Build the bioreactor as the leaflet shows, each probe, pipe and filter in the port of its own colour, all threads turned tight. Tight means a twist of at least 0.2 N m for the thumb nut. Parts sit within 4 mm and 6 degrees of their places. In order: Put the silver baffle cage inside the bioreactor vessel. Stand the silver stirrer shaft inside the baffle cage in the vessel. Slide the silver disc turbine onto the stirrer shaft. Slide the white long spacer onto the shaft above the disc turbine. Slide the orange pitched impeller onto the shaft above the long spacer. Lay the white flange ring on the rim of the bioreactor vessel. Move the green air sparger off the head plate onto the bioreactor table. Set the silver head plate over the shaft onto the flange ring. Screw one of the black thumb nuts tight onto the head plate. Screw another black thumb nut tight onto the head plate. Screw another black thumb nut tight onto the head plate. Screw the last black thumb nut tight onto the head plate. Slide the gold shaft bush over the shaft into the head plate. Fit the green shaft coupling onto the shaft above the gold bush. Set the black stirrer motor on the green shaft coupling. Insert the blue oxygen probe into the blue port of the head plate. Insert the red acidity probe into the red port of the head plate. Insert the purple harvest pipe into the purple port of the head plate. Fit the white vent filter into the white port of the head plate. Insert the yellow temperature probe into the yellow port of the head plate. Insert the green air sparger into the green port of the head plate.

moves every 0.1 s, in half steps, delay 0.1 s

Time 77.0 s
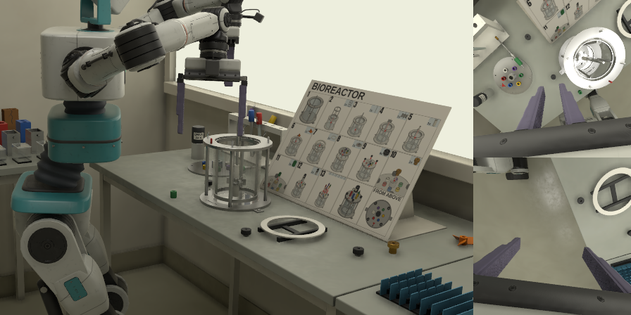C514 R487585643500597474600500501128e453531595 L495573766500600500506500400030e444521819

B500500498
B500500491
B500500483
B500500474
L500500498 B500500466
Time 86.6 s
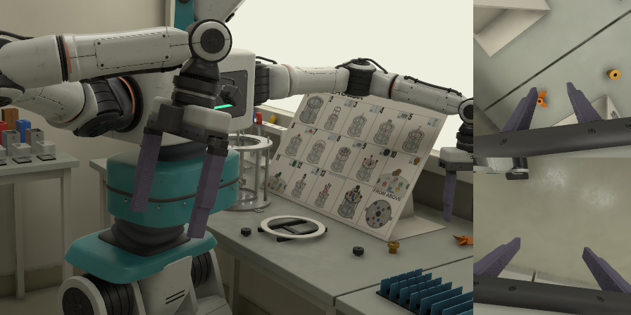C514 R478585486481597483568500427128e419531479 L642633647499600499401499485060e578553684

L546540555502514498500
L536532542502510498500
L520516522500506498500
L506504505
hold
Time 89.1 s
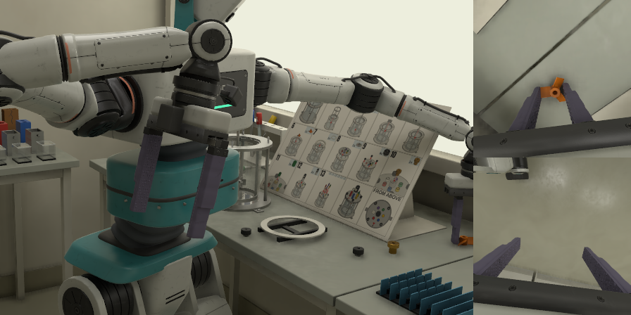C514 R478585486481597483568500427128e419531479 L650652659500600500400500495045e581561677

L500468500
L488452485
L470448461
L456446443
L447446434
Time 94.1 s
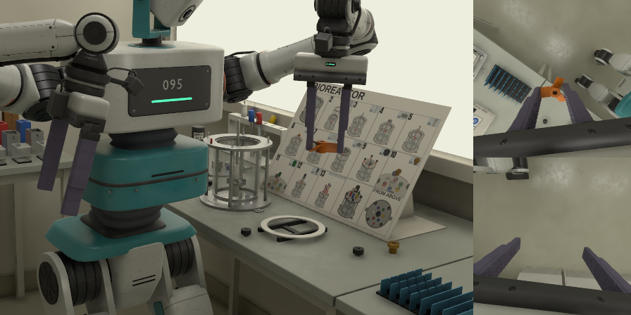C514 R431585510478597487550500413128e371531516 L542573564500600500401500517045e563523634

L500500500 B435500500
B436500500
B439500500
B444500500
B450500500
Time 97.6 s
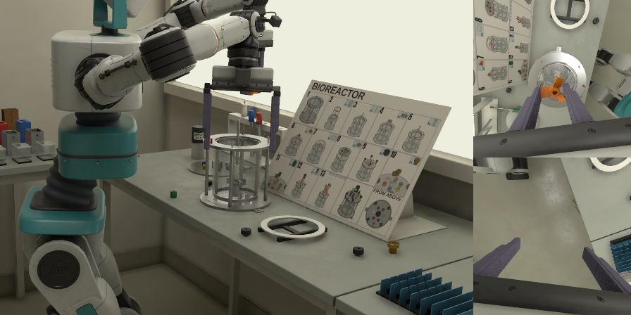C514 R506585609501597474600500504128e474531559 L510573732500600500439500420045e459523784

B500500546
R500500498 B500500538
B500500531
B500500523
B500500516
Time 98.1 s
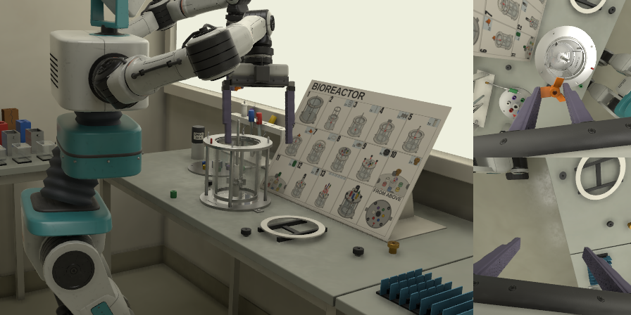C514 R516585626505597475598500520128e492531572 L500573749500600500453500411045e440523791

R498500498 L502500498 B500500508
hold
hold
hold
hold
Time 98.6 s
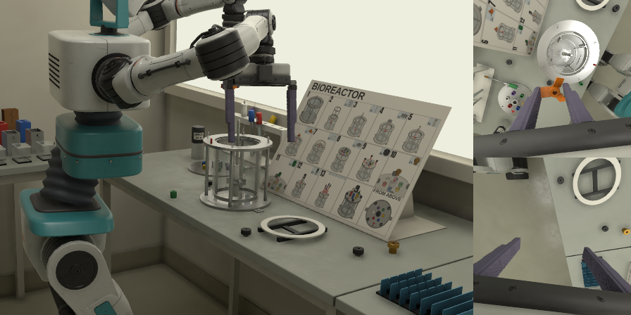C514 R517585629506597475597500523128e495531575 L498573751500600500456500410045e437523792

L510508483
L522518464
L536526448
L543532436
L544534432
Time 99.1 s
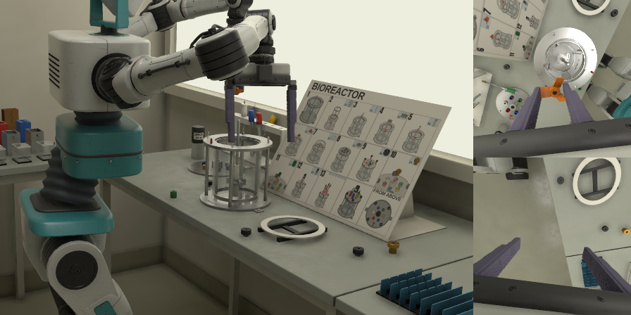C514 R517585630506597475597500523128e495531575 L502576744500600500456500410045e443524787

L541534436e544506450
L531534453
L517534474
L507522491
hold
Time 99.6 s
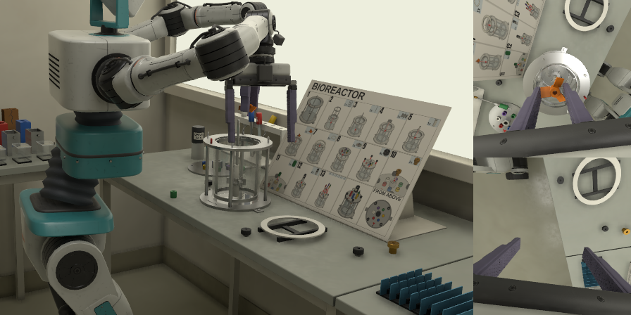C514 R517585629506597475597500523128e495531575 L511586730500600500456500410045e453527776

hold
hold
L485506506
L473512511
L466514514
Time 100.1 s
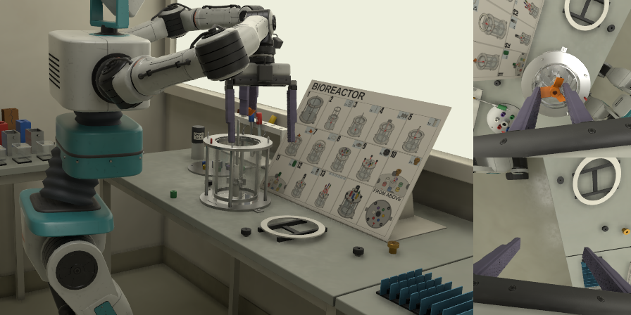C514 R517585629506597475597500523128e495531575 L510587731500600500456500410045e453527778

L470512513500500500500
L483514508
L494516501
L498518500
L500516500
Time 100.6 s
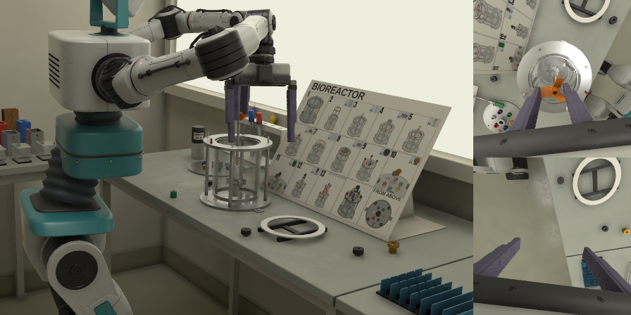C514 R517585630506597475597500523128e495531575 L504591733500600500456500410045e449529783

hold
L500502500
hold
hold
L502518500
L502538498
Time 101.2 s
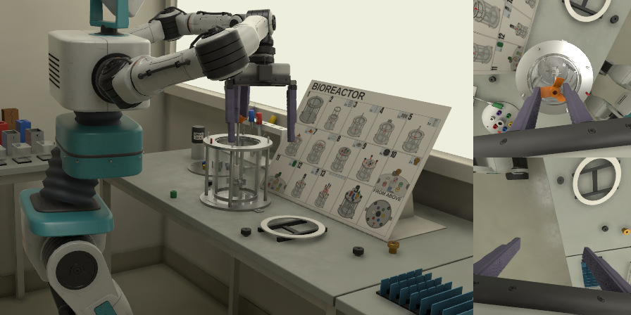C514 R517585630506597475597500523128e495531575 L505593733500600500456500410045e449530784

L500556498e504520504
L500566500e504520504
L500570500
L500570500
L500564500
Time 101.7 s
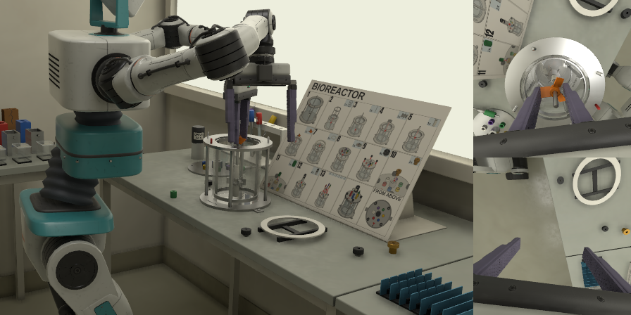C514 R517585630506597475597500523128e495531575 L505610733500600500456500410045e451536785

L500556500
L500542500
L500530500
L500516500
hold
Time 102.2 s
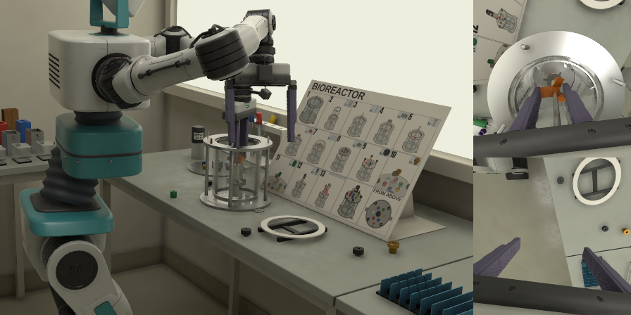C514 R517585630506597475597500523128e495531575 L505623733500600500456500410045e452544785

hold
R500500500500500500468 L500498500500500500510
hold
hold
hold
hold
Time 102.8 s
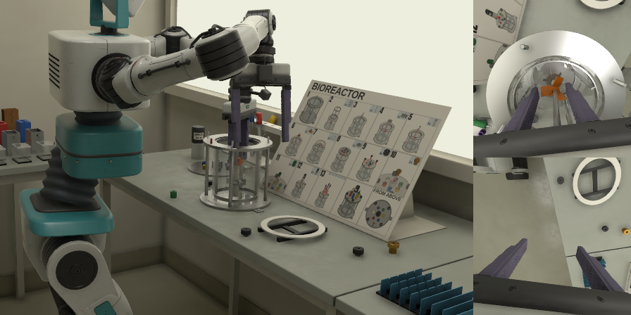C514 R517585630506597475597500523096e495531575 L505623733500600500456500410055e452544785

hold
R502504502 L500496500
R508522515502498500500 L500476500
R519544530506496503500 L500454500
R528564543508492503500 L500438500e494464497
R532578554510492503500 L500432500
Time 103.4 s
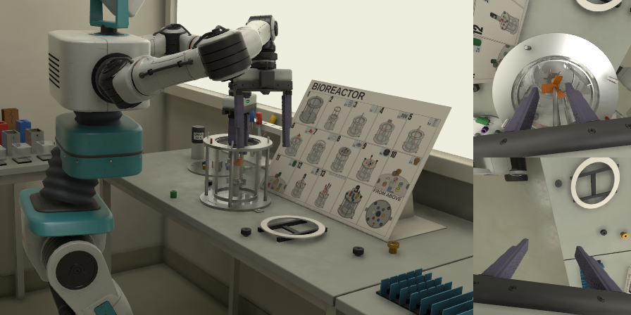C514 R519590633505597477597501525096e497532576 L505617733500600500456500410055e451542785

R534582558512492503500 L500428500
R536584558512490503500 L500430500
R536584560512490501500e530520537 L500428500
R536584560512490501500e528520537 L500430502
R536584558512492503500e528526539 L494436515
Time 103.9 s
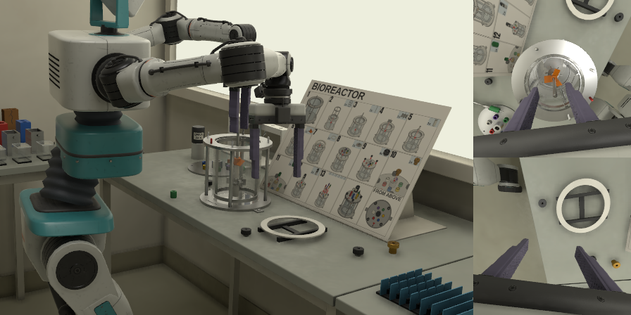C514 R529612648503599486594501533096e505537586 L505598733500600500456500410055e449532784

R536584558512492503500e528530543 L486446533
R534584560512490503500 L473468561
R534580558512490501500 L462490586e442500556
R531568552512492501500 L459500596e433506559
R522552539510496501500 L460502594e434512553
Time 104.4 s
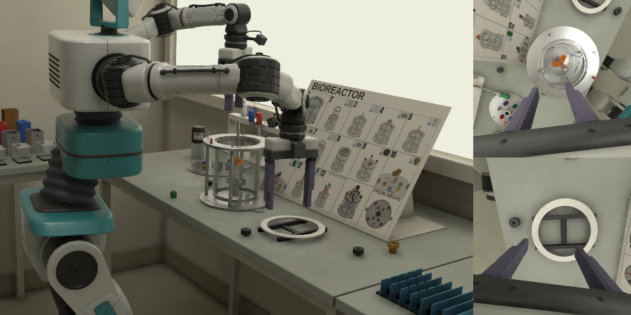C514 R538636664500600496591502541096e513546600 L499586746501600500456500410055e440528792

R512528521 L460506594e437518547
R505508507502498498500 L460510594e435520543
L460512594e436520537
L460514594e436518531
L460518592
